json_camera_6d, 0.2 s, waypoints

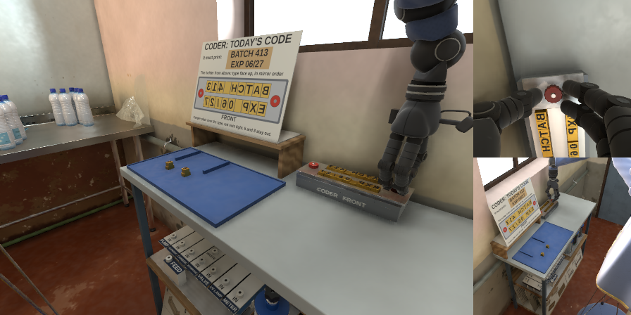R 364 52 523, 1 93 37, -82 22 -53, 25, tips 0 -24 177, 15 23 178, -15 23 179. Base. Camera 320, -2 -93 -36
{"arm": {"position": [0.364, 0.052, 0.523], "rotation": [0.578, 0.294, -0.762, -0.816, 0.223, -0.533], "gripper": 0.025, "thumb": [0.000, -0.024, 0.177], "index": [0.015, 0.023, 0.178], "middle": [-0.015, 0.023, 0.179]}, "base": [0.000, 0.000, 0.000]}

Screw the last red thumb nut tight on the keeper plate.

{"arm": {"position": [0.363, 0.056, 0.526], "rotation": [0.881, 0.163, -0.444, -0.472, 0.336, -0.815], "gripper": 0.017, "thumb": [0.000, -0.018, 0.175], "index": [0.015, 0.019, 0.177], "middle": [-0.015, 0.018, 0.177]}, "base": [0.000, 0.000, 0.000]}
